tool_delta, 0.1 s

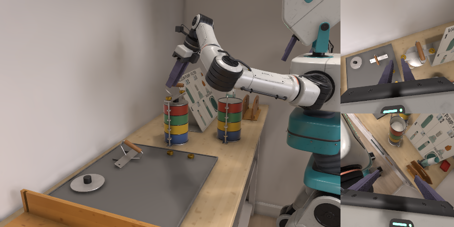R 593 178 1367, -39 92 1, -32 -15 94, 128. L 3 222 1120, -44 86 24, 53 3 85, 28. Base. Camera 1376, -1 30 95, 100 2 0

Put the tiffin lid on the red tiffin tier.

R500500500 L510451516506502491500
